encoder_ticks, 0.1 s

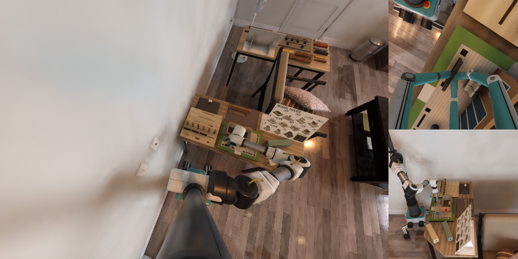R joints 58 60 -98 124 58 -73 78, 382 -248 56, -6 -2 -100, 99 -13 -6, 3, tips 0 -11 198, 4 5 197, -5 5 197. Torso joints 509. Base. Camera 30 1 1212, 35 8 -93, 20 -98 -1
2712,2734,929,3464,2708,1216,2938,3,0,-11,198,4,5,197,-5,5,197,509,0,0,2048

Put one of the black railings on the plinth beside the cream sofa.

2710,2732,928,3460,2705,1219,2938,4,0,4,193,-10,-6,190,8,-5,191,509,0,0,2048
